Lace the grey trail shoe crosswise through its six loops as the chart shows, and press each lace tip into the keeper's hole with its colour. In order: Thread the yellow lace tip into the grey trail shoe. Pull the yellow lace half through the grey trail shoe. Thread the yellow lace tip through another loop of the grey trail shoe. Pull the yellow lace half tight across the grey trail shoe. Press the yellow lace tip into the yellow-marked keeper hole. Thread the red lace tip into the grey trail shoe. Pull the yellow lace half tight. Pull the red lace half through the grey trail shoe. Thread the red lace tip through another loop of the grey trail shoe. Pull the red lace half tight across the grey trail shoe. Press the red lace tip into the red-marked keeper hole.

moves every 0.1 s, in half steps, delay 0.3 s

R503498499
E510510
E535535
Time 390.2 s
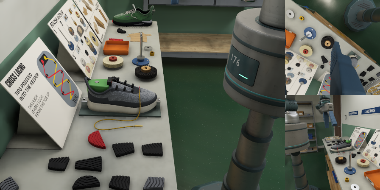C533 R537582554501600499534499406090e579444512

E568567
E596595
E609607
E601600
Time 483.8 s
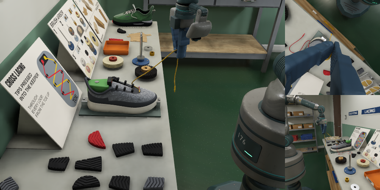C533 R538608479500600500543500410001e629514474

hold
hold
hold
hold
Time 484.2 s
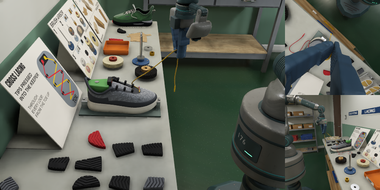C533 R538608479500600500543500410001e629514474

hold
hold
hold
hold
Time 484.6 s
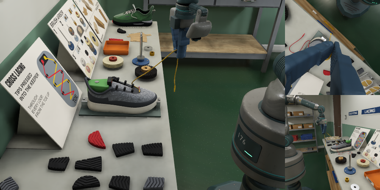C533 R538608479500600500543500410001e629514474

hold
hold
hold
hold
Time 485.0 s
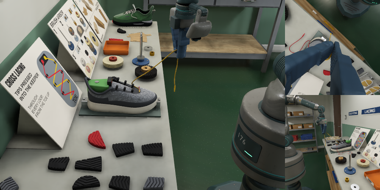C533 R538608479500600500543500410001e629514474

R518536495
R534576489
R542592486
R542590486
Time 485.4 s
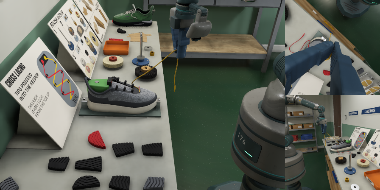C533 R538608479500600500543500410001e629514474

R536588488
R527588490502498501500
R514588498511492496500
R503590504520488494500
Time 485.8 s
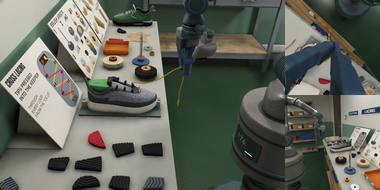C533 R546626476500600501543500410001e628514474

R493588505526486493500
R487584507523484494500
R483576509518488496500
R480568509511494497500
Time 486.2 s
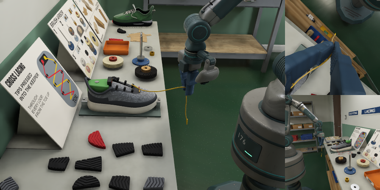C533 R549646476503600509547506412000e616516473

R480558506
R480550506502498501500
R488528504
hold
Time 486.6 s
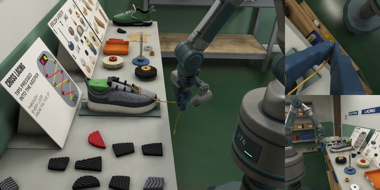C533 R545664478505597523555516418000e597523469

R501496498
hold
hold
hold
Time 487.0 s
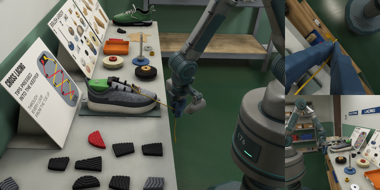C533 R542671478505597524556517419000e589528469

R503498499
R503498499500500500515
hold
hold
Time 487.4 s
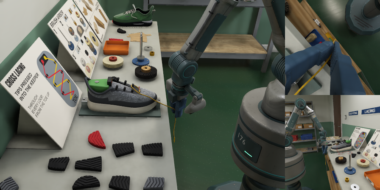C533 R542671478505597524556517419000e589527469

hold
R503498499
R515496491520488494500
R532492480545474486500
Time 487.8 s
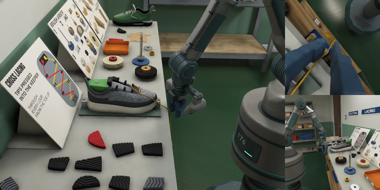C533 R542671478505597524556517419015e589527469

R537492474560464482500
R532496477562462484500
R521506481561464482500
R512520484561464482500
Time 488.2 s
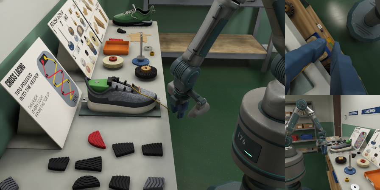C533 R545670477507592539564526427015e588529462

R505532486562464481500
R503536486562464482500
R501540487561464482500
R499544487561462482500
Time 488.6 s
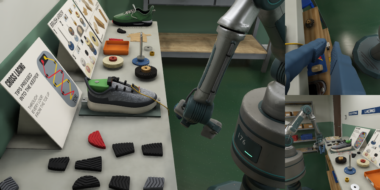C533 R549672472501564577584541465015e579541440

R493548493556464483500
R487552496552468485500
R482562501547470486500
R478576501546472486500
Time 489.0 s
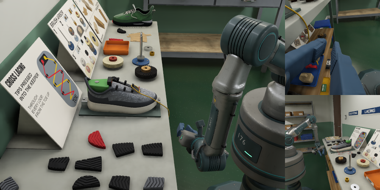C533 R549680469482525595593536508015e570570415

R478582503545472486500
R478582502546472485500
R485554501530480489500
R495522503511490496500
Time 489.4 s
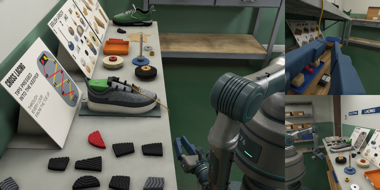C533 R545694468462492592591516539015e566605405

hold
hold
hold
hold
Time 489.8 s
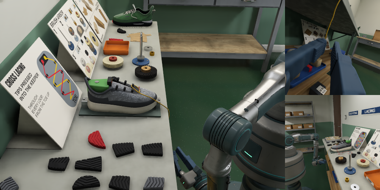C533 R542706467448475582585500553015e565629406

R499498502
R498498503
hold
R499498504
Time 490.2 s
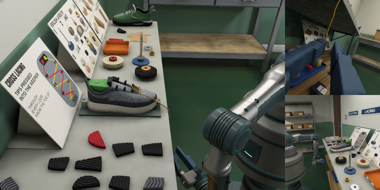C533 R542706468448475582584500554015e565629406

hold
hold
R486496515
R471494529
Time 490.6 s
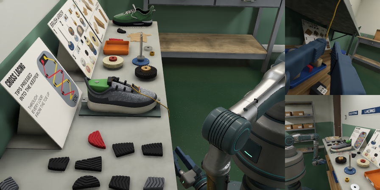C533 R541706468448475582584500554015e565628406

R464494536
R465494535
R470494531
R475492527
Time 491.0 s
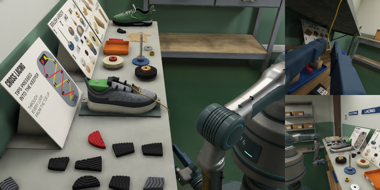C533 R537706472448475582585500553015e561628410

R479492525
R483492522
R491494513
hold
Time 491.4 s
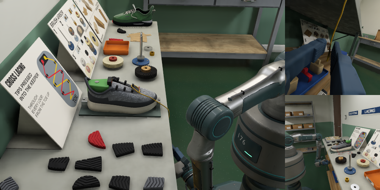C533 R530705478448475582585500553015e555627418

hold
hold
hold
hold
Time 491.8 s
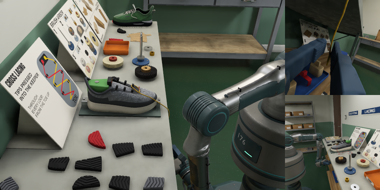C533 R529704480448476582585500553015e553626422

R503498499
hold
hold
hold
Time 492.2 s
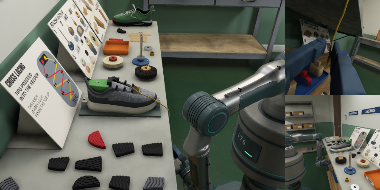C533 R529704480448476582584500554015e553626422

hold
hold
hold
R502498501500500500491
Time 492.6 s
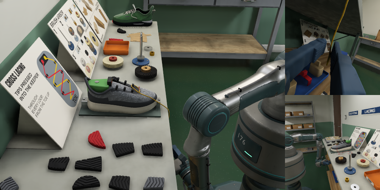C533 R529704480448476582584500554015e553626422

hold
hold
hold
hold
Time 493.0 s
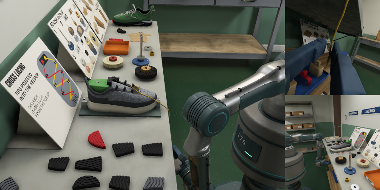C533 R529704480448476582584500554009e553626422

R502498501500500500497
hold
hold
R534476496
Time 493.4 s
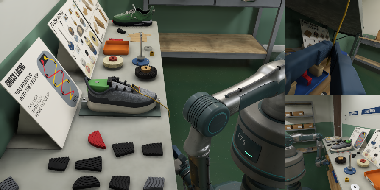C533 R529704480448476582584500554003e553626422

R563452491499502502500
R556430493494506501500
R534418503489512502500
R518406510485516504500
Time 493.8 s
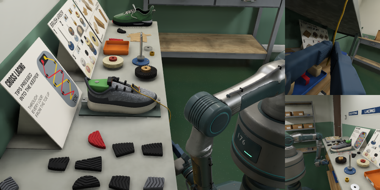C533 R531702480448476582584500553003e554625420

R509398512485518506500
R505394513485520508500
R505396512484520506500
R505400511484518505500
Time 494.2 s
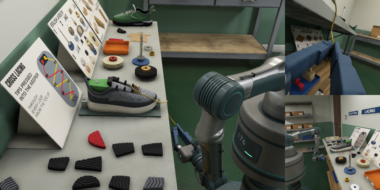C533 R540683480455482587588506547003e557605415

R505406513483520505500
R502418516477526507500
R497428520468534510500
R491438525461544513500
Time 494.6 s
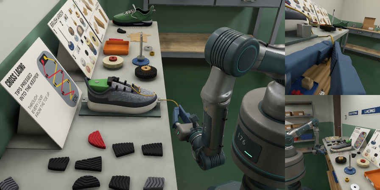C533 R541662482468492594593514533003e562575421

R486444529454552516500
R485452528451554515500
R484456526450552516500
R483460522449552516500
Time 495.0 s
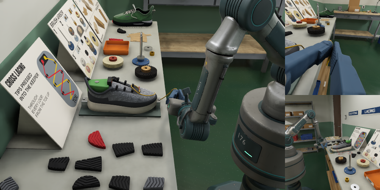C533 R540647487496516599597526500003e571551436

R479462519451552517500
R473466514450552514500
R467472507451552515500
R458482500451554514500
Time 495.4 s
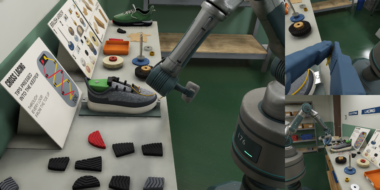C533 R536639491529553580584527452003e579536455

R451488491450554515500
R441492482450552514500
R435494473451552515500
R440500459453550516500
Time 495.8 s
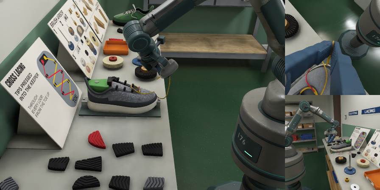C533 R529634492545577545559512420003e580533469

R447506445456546513500
R452512436467534510500
R452518433478522506500
R465526449489512504500
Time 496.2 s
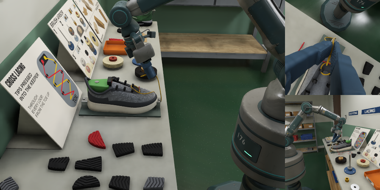C533 R513633485542590490521480404003e574538481

R480530469
R494520487
R501506494
hold
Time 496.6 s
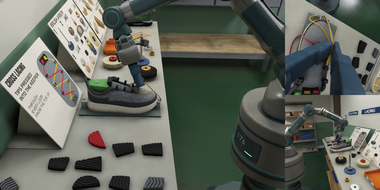C533 R504637474536589472508467406003e569543483

hold
hold
hold
hold
R505498497
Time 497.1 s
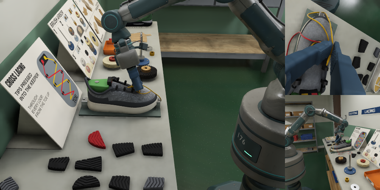C533 R503639473536589472508467406003e567545482

hold
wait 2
R511478518491494496500
R521462541483488495500
R530464560485488495500
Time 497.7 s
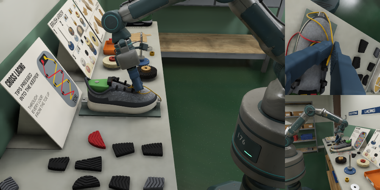C533 R503639473536589472508467406003e567545482

R536474569491492496500
R540486578
R540494588
R536504591
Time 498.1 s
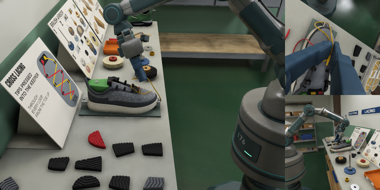C533 R507633482541585467513458410003e568545487

R529514587
R519518565
R509514530
R496506478
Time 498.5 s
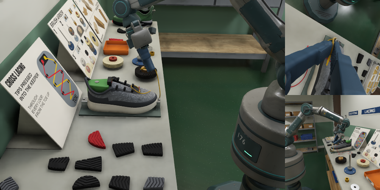C533 R515633501542584465513457411003e572543495

R485500434
R479496416
R476496419
R474498424
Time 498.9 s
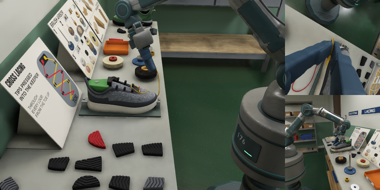C533 R515636504542584466513457411003e571545499

R471500428
R471500432
R475500440
R482508450
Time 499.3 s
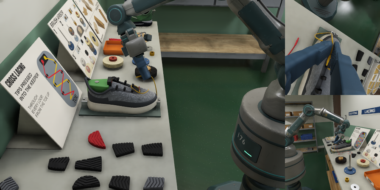C533 R509636487543584467513458410003e569545491

R488512465
R493508481
R500500494
hold
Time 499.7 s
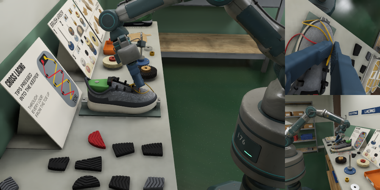C533 R504638475543584467513458410003e565548485

hold
R494500498499502504500
R489504496496502505500
R487504496496502505500
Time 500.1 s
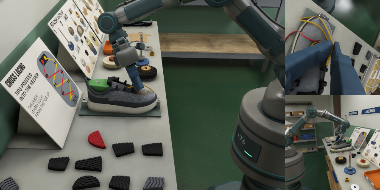C533 R503639473542584466513457411003e564549484

R485502495498500506500
R485498495502498507500
R487500496505496504500
R490498497509494497500
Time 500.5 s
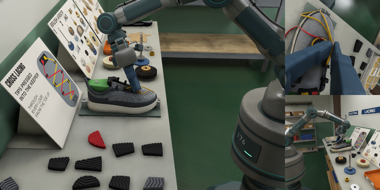C533 R501640473539585464514456411003e563550485

R494496498510494488500
R499496497507496492500
hold
R501498498500500500500
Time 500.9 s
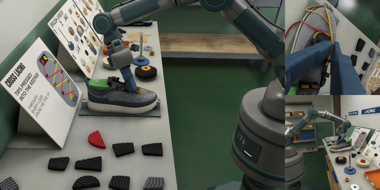C533 R497640472541586469517460410003e561552483

hold
hold
R501498498500500500506
hold
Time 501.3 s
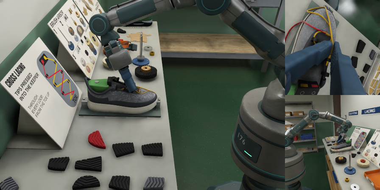C533 R497640472544585471516461409003e559554482

R501496498
hold
hold
hold
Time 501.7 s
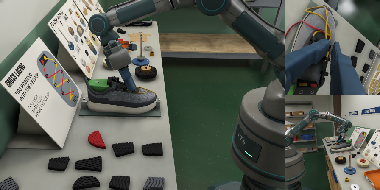C533 R497639472544585471516461409010e559555482

R506490502501496504500
R506482500503492510500
R506484496509476529497
R502492490517458547500
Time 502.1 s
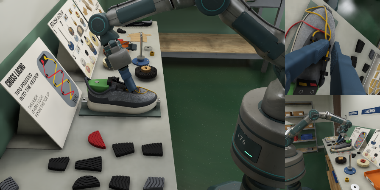C533 R497639472544585472517461409010e559555482

R498494488520448556500
R494496490520448557500
R494496491521448558500
R493494490519450554500
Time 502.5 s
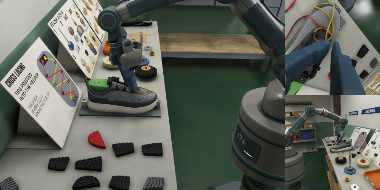C533 R497638471526596487545476414008e568544478

R495492490516460545500
R498494491512470535500
R498496491509474531500
R497496492508476529500
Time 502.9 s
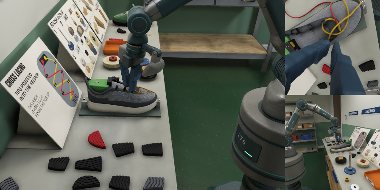C533 R496638469488599503576511436008e586529472

R497504495507480524500
R495510496507484517500
R496508497
hold
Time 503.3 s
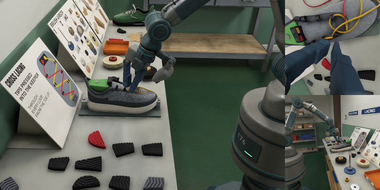C533 R495637468467594505582531451008e595524471

R502498499498500501500
R504498500
hold
R503498501501500502492
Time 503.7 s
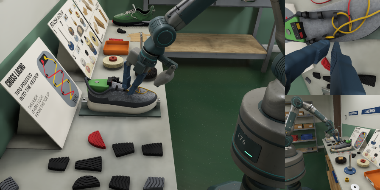C533 R494639467460592505582538458008e596524470

R502504504502500505500
R501508506503500507500
R499504507504498505500
R499500507504494500500
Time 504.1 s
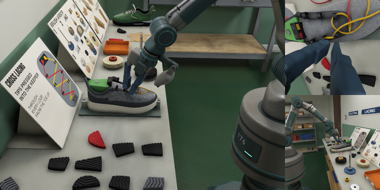C533 R494640468459591505582539458008e596523470

R496496506504484500500
R493494503506476500500
R488492502513462500500
R486494502515454502500
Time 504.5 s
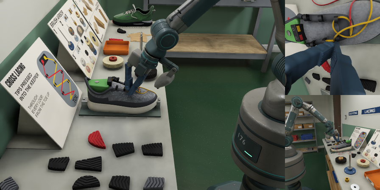C533 R493641469457590506583542463000e596524471

R490496502511468502500
hold
hold
hold
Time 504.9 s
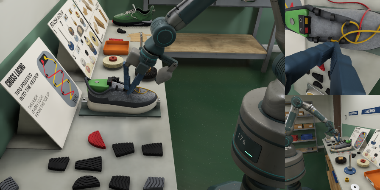C533 R492640469456590502589544490000e596524472

R502488496
R505478494
R508480495
hold
